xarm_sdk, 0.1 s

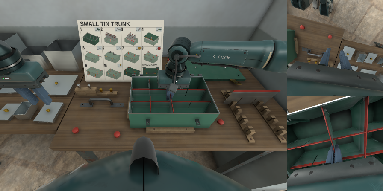R 464 -107 882, 1 0 -100, 0 100 0, 1. L 354 307 990, 0 0 -100, 0 100 0, 30. Base. Head 0 48. Camera 108 0 1285, 67 0 -74, 0 -100 0
right.set_servo_cartesian([464.1, -106.9, 881.8, 179.9, 0.5, 179.9])
right.set_gripper_position(9)
left.set_servo_cartesian([354.1, 307.4, 989.8, 180.0, 0.1, -179.9])
left.set_gripper_position(232)
base.move(0.0, 0.0, 0.0)
head.move(0.0, 48.1)

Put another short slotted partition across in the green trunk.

right.set_servo_cartesian([464.3, -106.9, 874.1, 179.9, 0.5, 179.9])
right.set_gripper_position(1)
left.set_servo_cartesian([353.9, 307.3, 989.8, 180.0, 0.0, -179.9])
base.move(-0.1, -0.1, 0.0)
head.move(0.1, 48.0)
